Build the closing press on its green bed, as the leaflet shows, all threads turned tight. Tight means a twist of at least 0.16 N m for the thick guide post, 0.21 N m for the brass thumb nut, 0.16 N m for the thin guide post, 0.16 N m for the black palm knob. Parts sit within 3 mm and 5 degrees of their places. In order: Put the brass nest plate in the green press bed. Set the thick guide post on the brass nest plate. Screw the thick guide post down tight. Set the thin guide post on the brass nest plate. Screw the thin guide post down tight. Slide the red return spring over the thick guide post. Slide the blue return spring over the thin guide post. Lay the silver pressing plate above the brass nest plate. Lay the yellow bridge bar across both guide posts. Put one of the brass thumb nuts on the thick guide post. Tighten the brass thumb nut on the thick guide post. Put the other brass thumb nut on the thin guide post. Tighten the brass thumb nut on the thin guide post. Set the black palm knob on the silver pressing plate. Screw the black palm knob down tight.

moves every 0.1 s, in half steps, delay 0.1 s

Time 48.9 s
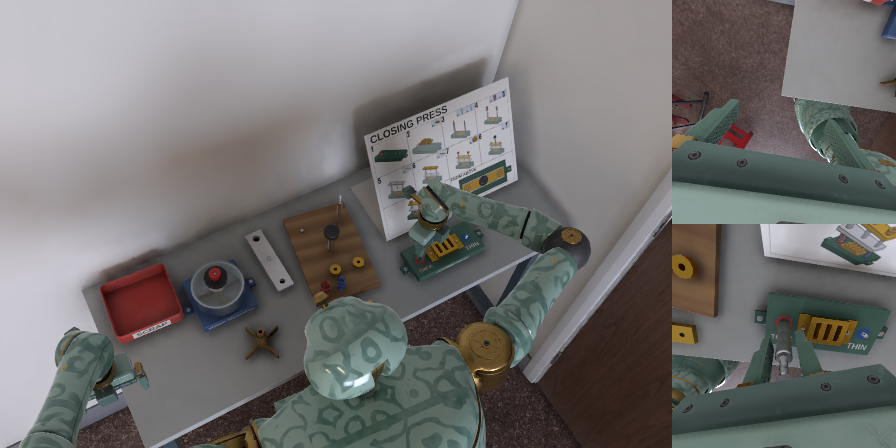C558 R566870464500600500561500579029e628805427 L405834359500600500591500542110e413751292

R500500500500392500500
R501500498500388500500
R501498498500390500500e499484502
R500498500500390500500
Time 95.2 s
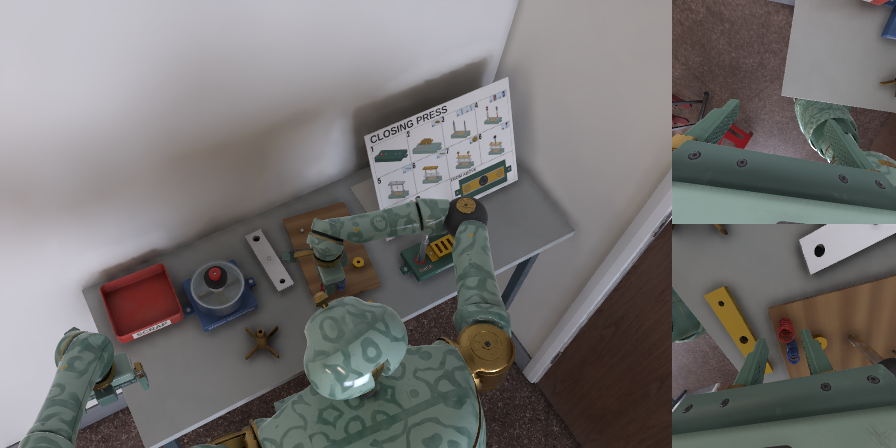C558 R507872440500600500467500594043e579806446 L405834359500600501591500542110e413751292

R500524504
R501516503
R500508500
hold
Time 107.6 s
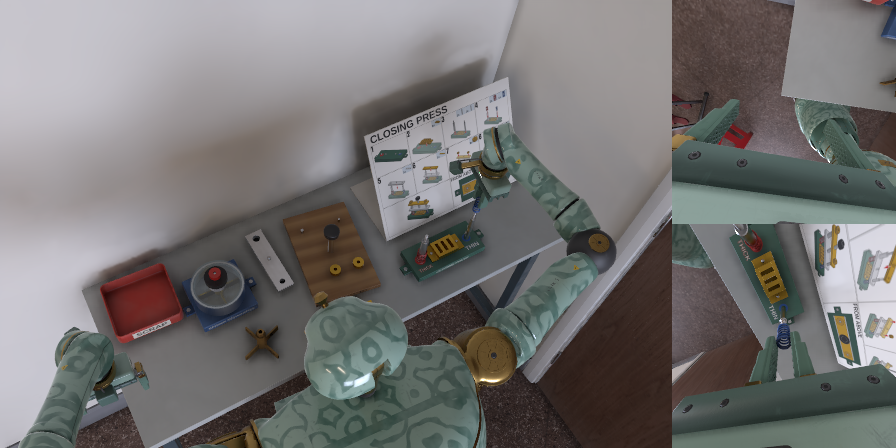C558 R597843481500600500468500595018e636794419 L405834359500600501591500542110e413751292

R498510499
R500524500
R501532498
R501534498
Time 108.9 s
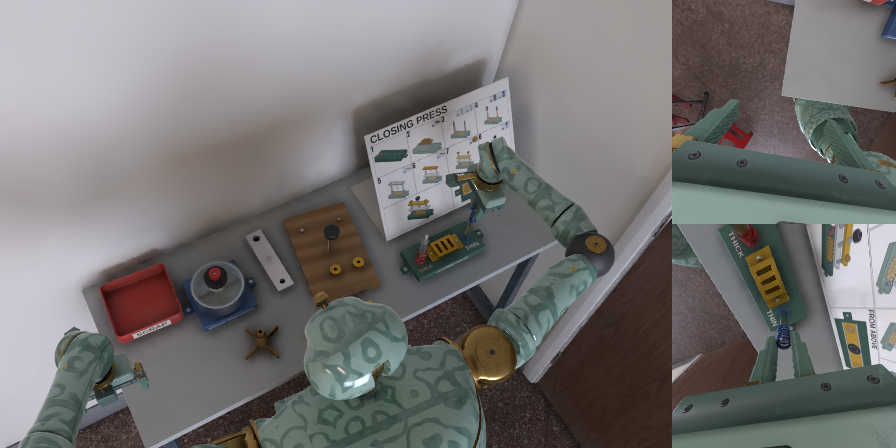C558 R597857481501600500467500595018e636797419 L405834359500600501591500542110e413751292

R502578501
R501570498
R501550498
R501530498
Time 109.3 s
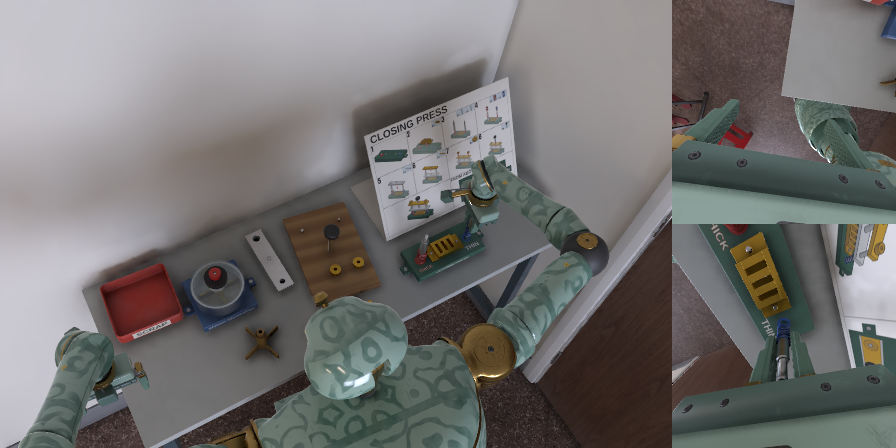C558 R597872481502600499467501594018e634800421 L405834359500600500591500542110e413751292

R500516500
hold
hold
R500500500502500501540
R500500500502500501540
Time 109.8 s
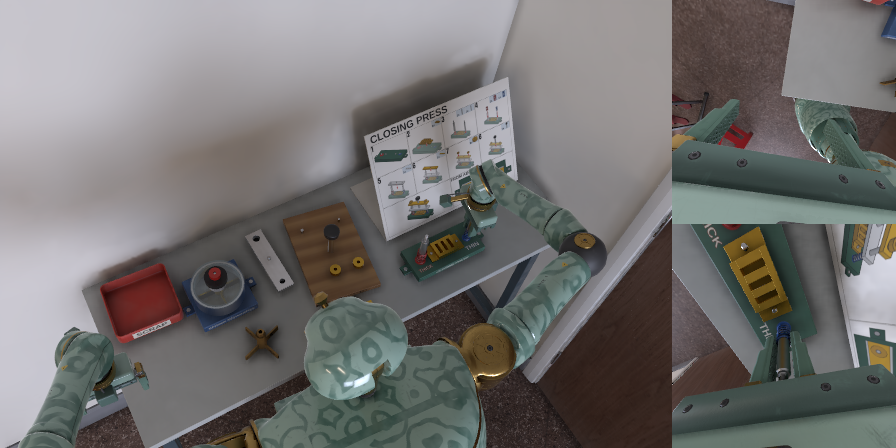C558 R597876481501600500467501595018e634801421 L405834359500600501591500542110e413751292

R501500498500500500540
R501500498500500500512
R500494500
R500468500
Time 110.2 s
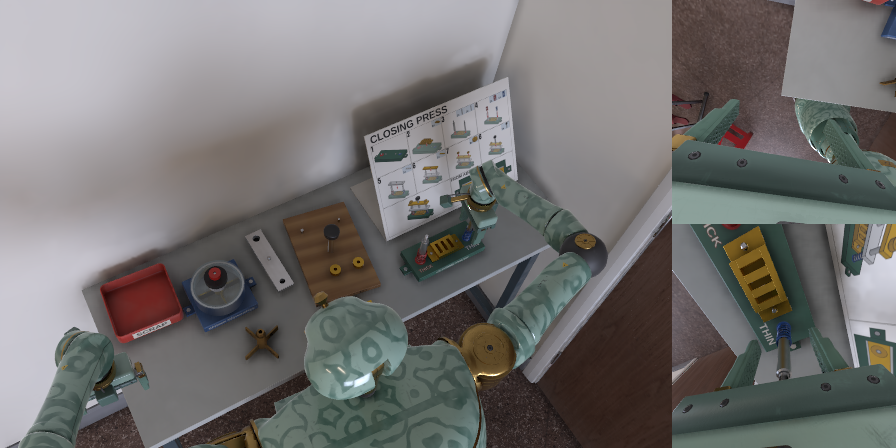C558 R597876481501600500467500595063e634801421 L405834359500600500591500542110e413751292

R498436499
R497406496500498500500
R488392496498494499500
R456404490498484499500
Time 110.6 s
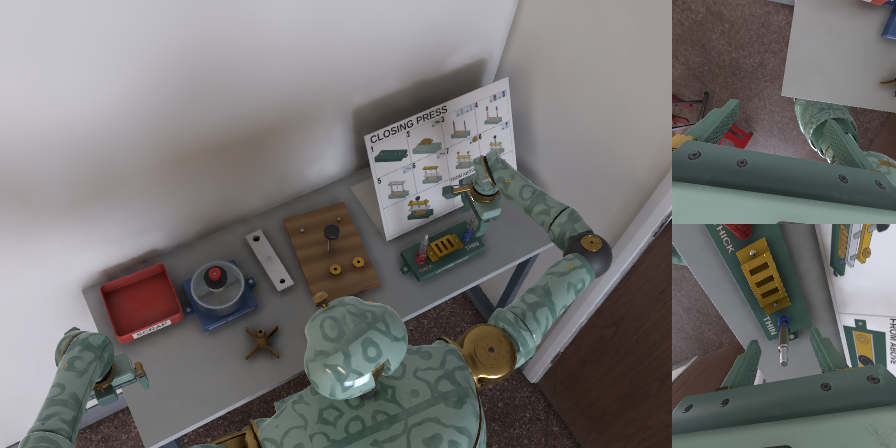C558 R597863481501600501467500594063e636799420 L405834359500600500591500542110e413751292

R419428482500474500500
R395460476500466500500e463474535
R384482475498460499500e453476541
R381494473497456501500e448480543
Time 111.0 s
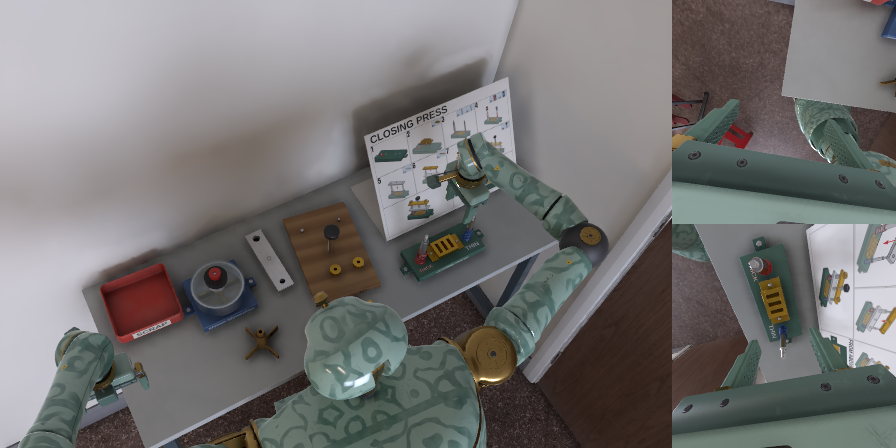C558 R582847477501600501450500587063e631793424 L405834359500600500591500542110e413750292

R381500473499454502500
R381500473500452500500
R379500472500450500500
R379500472499450502500
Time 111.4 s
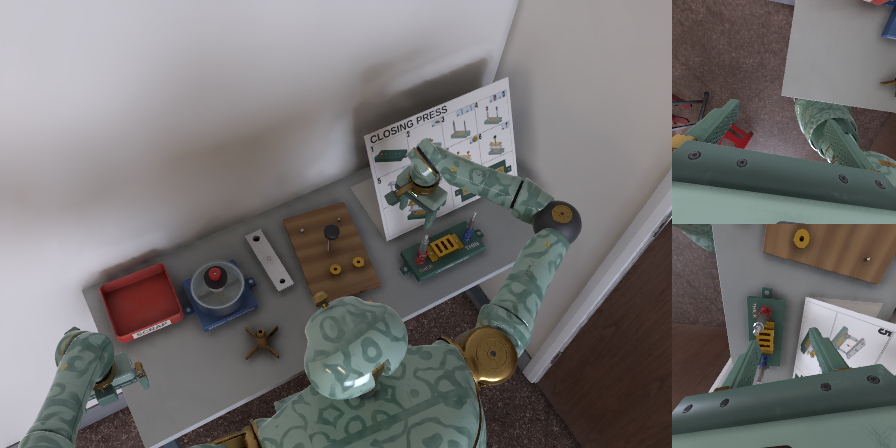C558 R552847470502600501421501561063e613789436 L405834359500600500591500542110e413750292

R381500473499448502500
R380504475499448502500
R381508478501448503500
R381514478501448503500
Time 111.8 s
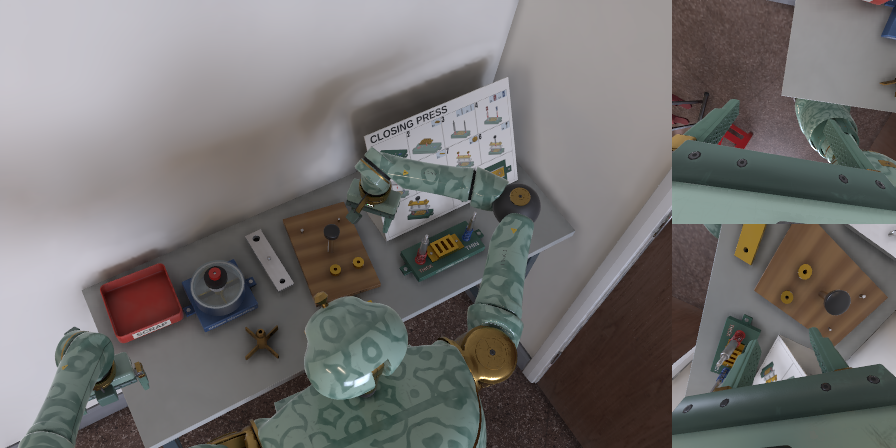C558 R526847464501600500403501525063e592787443 L405834359500600500591500542110e413750292

R381522480499448502500
R383534486499450502500
R387544487501452503500
R393556493502454501500
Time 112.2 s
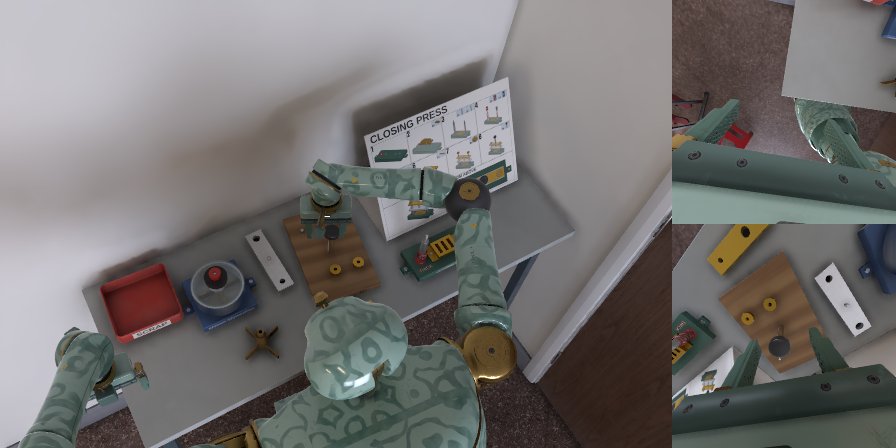C558 R500853460501600500401501486063e567791445 L405834359500600500591500542110e413750292

R401568499502458501500
R413578506501462503500
R427582509501468503500
R449570511502476501500
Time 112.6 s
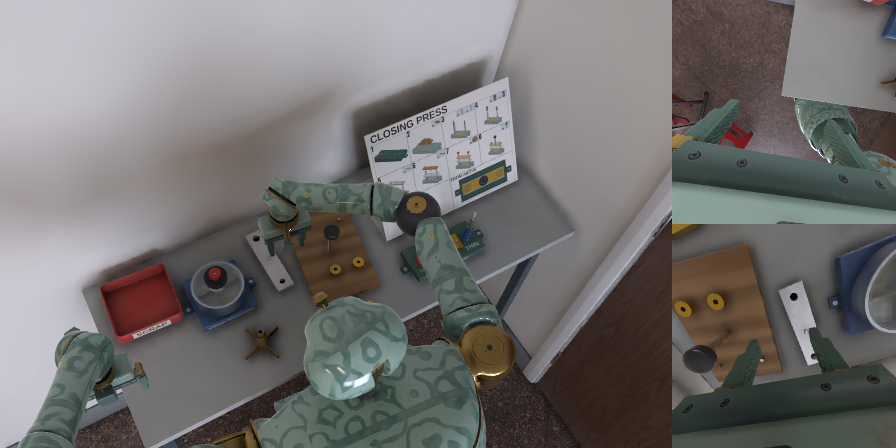C558 R481867459501600499409501459063e550798441 L405834359500600500591500542110e413750292

R469550511504486502500
R487526507504494502500
R498508504502498501500
hold
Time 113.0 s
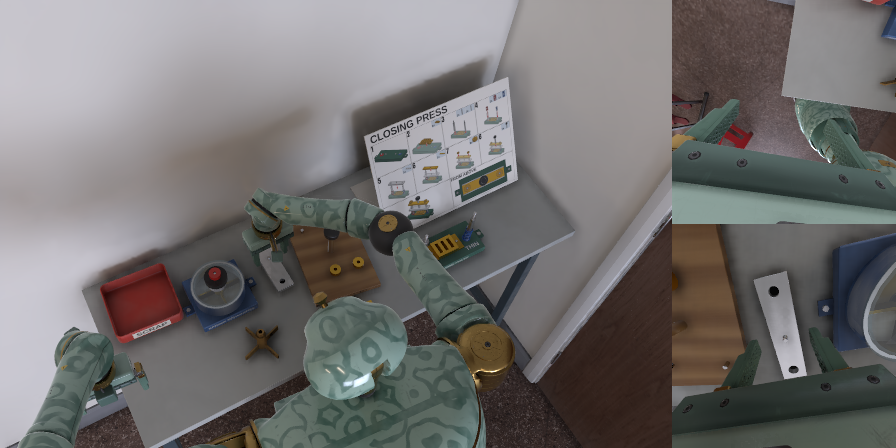C558 R473878460501600500414500448063e539806436 L405834359500600500591500542110e413751292

hold
R502500501
hold
R504500502
hold
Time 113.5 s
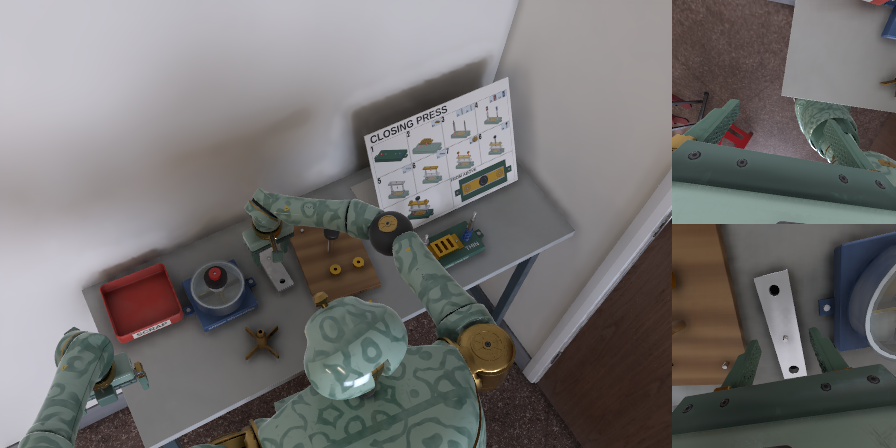C558 R473878460500600500414500448063e540806436 L405834359500600501591500542110e413751292

hold
hold
R502518496499500502494
R503536495
R502542496
